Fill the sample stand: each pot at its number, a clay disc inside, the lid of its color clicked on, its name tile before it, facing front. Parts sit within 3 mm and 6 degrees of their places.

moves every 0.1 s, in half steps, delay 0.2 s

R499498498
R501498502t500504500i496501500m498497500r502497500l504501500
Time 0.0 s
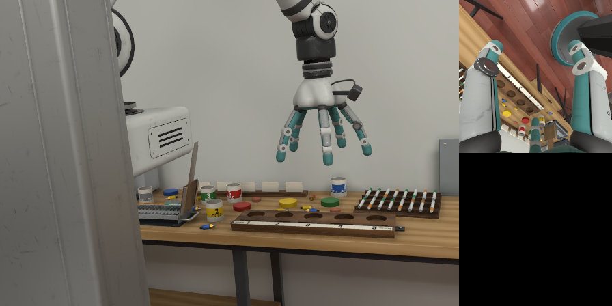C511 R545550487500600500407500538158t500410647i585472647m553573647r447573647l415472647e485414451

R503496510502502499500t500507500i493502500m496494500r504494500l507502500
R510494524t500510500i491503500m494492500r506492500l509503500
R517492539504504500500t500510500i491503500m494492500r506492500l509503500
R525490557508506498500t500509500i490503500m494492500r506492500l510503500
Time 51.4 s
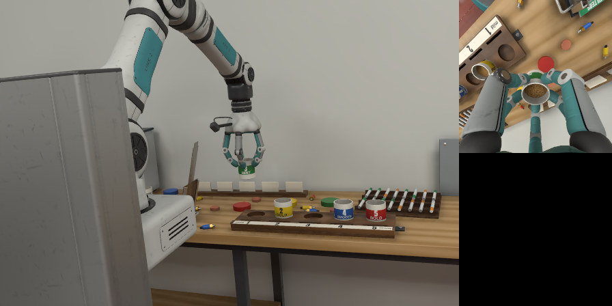C511 R509573581499600500534500594042t500471646i527491646m517523646r483523646l473491646e468465499

R579506426500510500500
R579510426500510500500r512482490l520508490
R578516424497510499500
R575522426499510498500
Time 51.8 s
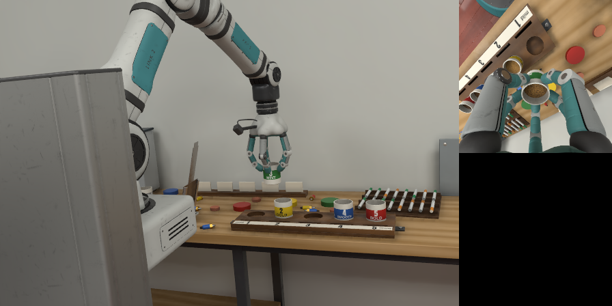C511 R526575565500600501542500591042t500471646i527491646m517523646r483523646l473491646e474463493

R565532437500510500500
R553540449500508500500
R536546464499506498500
R521544478499504498500
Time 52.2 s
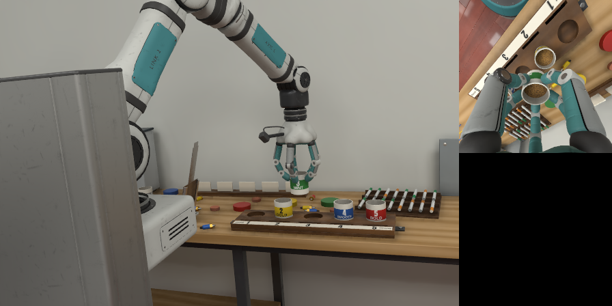C511 R542580550499600500549500587042t500471646i527491646m517523646r483523646l473491646e481464489

R507534489
R501522495
R499512498
R499504498
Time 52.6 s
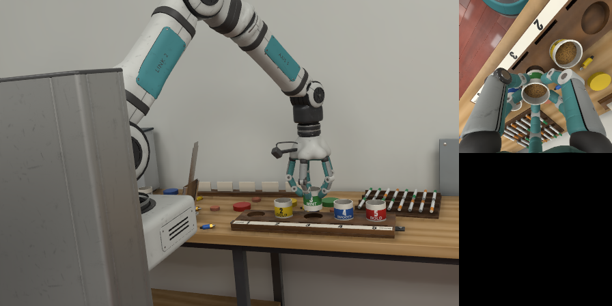C511 R548590545499600500552500586042t500471646i527491646m517523646r483523646l473491646e486468490

hold
R499498498
hold
hold
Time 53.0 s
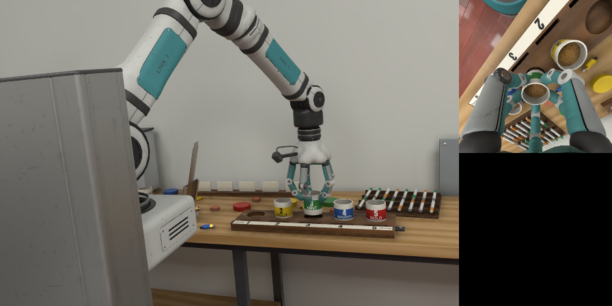C511 R548592544500600500552500586042t500471646i527491646m517523646r483523646l473491646e487468490

hold
hold
R497498499
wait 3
R499500498
R499504498
R499508498502502499500
R499510498
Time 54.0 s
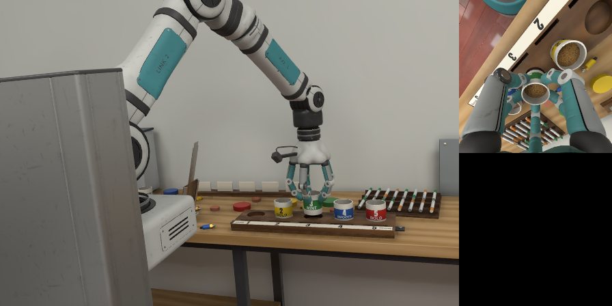C511 R548592545500600500552500586042t500471646i527491646m517523646r483523646l473491646e487468490

R499510498
R499510498
R499510498r511482490l520509490
R499510498
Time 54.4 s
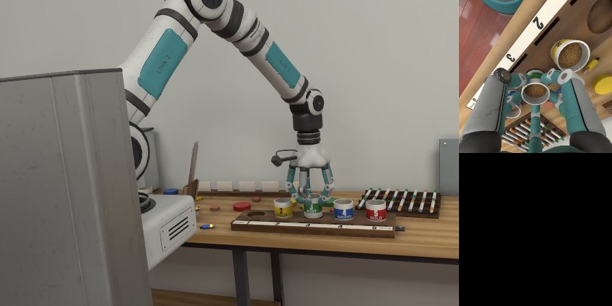C511 R548594545500600500552499585042t500471646i527491646m517523646r483523646l473491646e487469491

R499508498
R499510498
R499510498t500511495i485505493m491488493r508487493l515507492
R500498500t500504498i495502498m497496498r503496498l506503498
